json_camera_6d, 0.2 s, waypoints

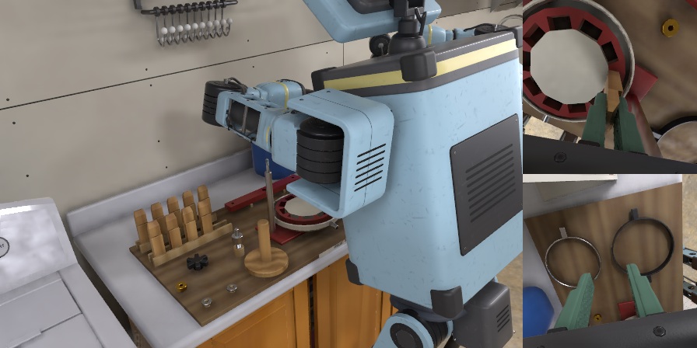R 387 -218 1415, 8 91 41, 63 27 -73, 38. L 158 -11 1277, 8 90 42, 55 -40 73, 10. Base. Camera 679, -8 -91 -42
{"right": {"position": [0.387, -0.218, 1.415], "rotation": [0.771, -0.313, 0.555, 0.632, 0.271, -0.725], "gripper": 0.038}, "left": {"position": [0.158, -0.011, 1.277], "rotation": [-0.831, -0.171, 0.529, 0.549, -0.398, 0.735], "gripper": 0.010}, "base": [0.000, 0.000, 0.000]}

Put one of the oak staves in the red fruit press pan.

{"right": {"position": [0.386, -0.218, 1.415], "rotation": [0.771, -0.313, 0.555, 0.633, 0.271, -0.725], "gripper": 0.038}, "left": {"position": [0.158, -0.007, 1.279], "rotation": [-0.831, -0.172, 0.528, 0.549, -0.397, 0.736], "gripper": 0.000}, "base": [0.000, 0.000, 0.000]}
